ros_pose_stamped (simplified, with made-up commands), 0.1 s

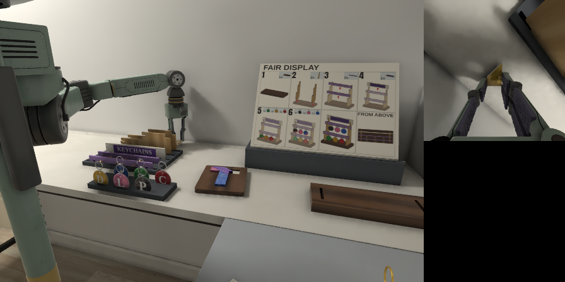R 802 16 832, 0 1 -100, -80 60 0, 28. Base. Camera -95 -554 1148, 87 40 -30, 41 -91 -1
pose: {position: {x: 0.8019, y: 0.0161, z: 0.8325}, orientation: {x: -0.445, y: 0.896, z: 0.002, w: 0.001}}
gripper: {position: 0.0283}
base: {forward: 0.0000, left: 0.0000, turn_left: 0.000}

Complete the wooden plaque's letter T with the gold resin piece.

pose: {position: {x: 0.7919, y: -0.0009, z: 0.8535}, orientation: {x: -0.394, y: 0.919, z: 0.002, w: 0.002}}
gripper: {position: 0.0226}
base: {forward: -0.0002, left: -0.0002, turn_left: 0.000}
